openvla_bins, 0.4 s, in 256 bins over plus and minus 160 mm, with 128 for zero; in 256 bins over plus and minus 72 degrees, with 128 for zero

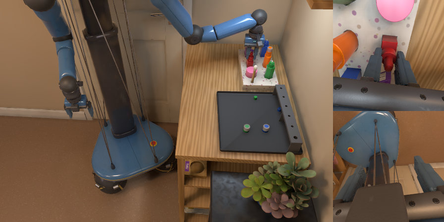R -427 14 1416, 1 59 81, -100 5 -3, 94. L 451 -292 1506, 5 69 72, -98 -9 15, 27. Base. Camera 1821, -5 -69 -72

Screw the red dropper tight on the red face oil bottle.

128 128 128 128 128 128 255 128 128 128 132 191 194 51 128 128 128
